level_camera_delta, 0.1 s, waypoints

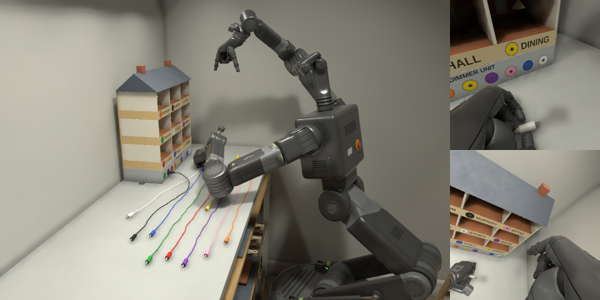R 5 155 1686, 0 100 0, -82 0 57, 72, tips 15 -12 123, 15 106 124, 6 44 74, -10 40 66, -21 39 60. L -90 605 1705, 21 85 49, 92 -1 -38, 8, tips 18 -31 107, 18 -64 108, 7 -43 74, -10 -41 66, -22 -39 60. Base. Camera 602, 0 30 95, 100 1 0

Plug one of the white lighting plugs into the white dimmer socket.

R500500500500500500499t500500500i501500500m500500500r500500500l500500501 L500502500500500500495t500497500i501505500m500500500l500500500 B500500500
